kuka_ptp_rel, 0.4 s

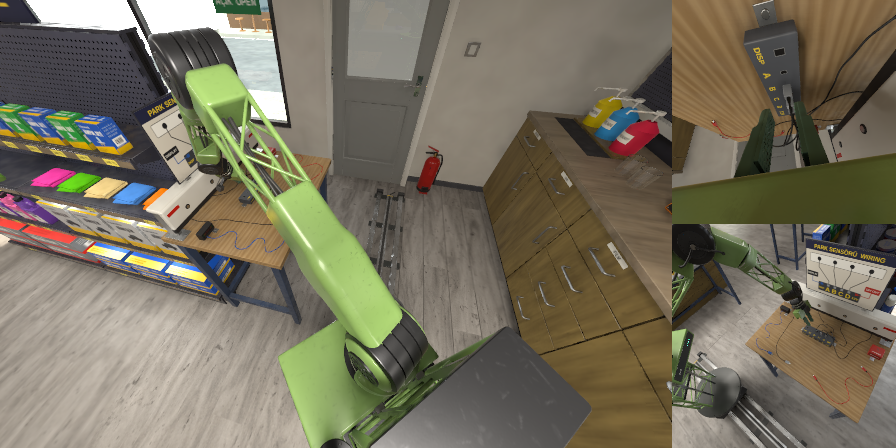R joints -13 51 95 -61 31 107, 992 103 954, 37 -37 -85, 66 75 -4, 27. Torso joints 734. Base. Camera 7 155 1652, 56 -33 -76, -51 -86 0

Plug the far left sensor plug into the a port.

PTP_REL {A1 -0.43, A2 -2.48, A3 1.76, A4 2.21, A5 2.12, A6 -17.86}
